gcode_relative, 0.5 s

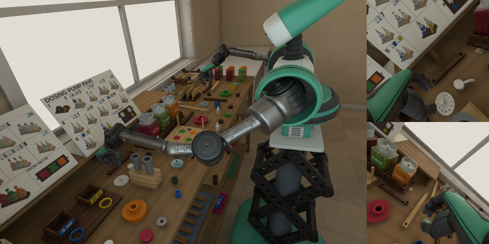R 480 -310 209, 0 -1 -100, 100 0 0, 16, tips 14 31 125, 23 62 125, 7 63 125, -10 40 66, -21 39 60. L 655 406 95, -1 0 -100, -98 22 0, 34, tips 15 -22 125, 24 -71 125, 6 -71 125, -10 -40 66, -21 -39 59. Base. Camera 40 919 670, 40 -78 -48, -91 -41 -10

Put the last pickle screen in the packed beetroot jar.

T1 G91 G1 X-14.4 Y-10.1 Z0.9 A-0.1 B-0.3 C0.0 S16.4
T2 G91 G1 X1.0 Y0.8 Z-15.6 A-0.2 B0.0 C-0.2 S33.9
